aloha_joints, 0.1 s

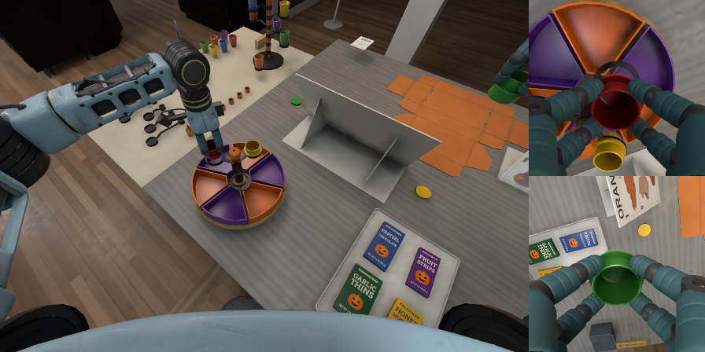R joints 121 67 -93 84 100 -116 73, 456 -420 440, 0 0 -100, 57 -82 0, 20, tips 19 -18 130, 19 18 131, -19 18 131, -19 -18 131. L joints 80 35 -81 90 81 -92 -105, 511 138 209, 0 0 -100, 94 35 0, 18, tips 19 16 130, 19 -18 131, -19 -19 131, -19 17 131. Torso joints 741. Base. Head 0 57. Camera 124 -1 657, 54 0 -84, 0 -100 0
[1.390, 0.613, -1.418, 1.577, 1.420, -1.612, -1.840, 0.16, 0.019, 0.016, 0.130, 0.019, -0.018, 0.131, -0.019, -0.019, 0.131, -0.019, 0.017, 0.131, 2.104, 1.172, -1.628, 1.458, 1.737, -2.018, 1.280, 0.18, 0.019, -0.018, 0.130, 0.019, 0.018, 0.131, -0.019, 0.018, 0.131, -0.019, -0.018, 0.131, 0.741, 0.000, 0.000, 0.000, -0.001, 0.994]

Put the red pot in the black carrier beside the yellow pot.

[1.383, 0.614, -1.419, 1.575, 1.417, -1.603, -1.843, 0.03, 0.019, 0.002, 0.125, 0.019, 0.004, 0.121, -0.019, 0.004, 0.121, -0.019, -0.006, 0.121, 2.104, 1.172, -1.627, 1.459, 1.737, -2.018, 1.280, 0.04, 0.018, -0.008, 0.127, 0.020, 0.002, 0.125, -0.018, 0.001, 0.124, -0.018, -0.002, 0.124, 0.741, 0.000, 0.000, 0.000, -0.003, 0.994]
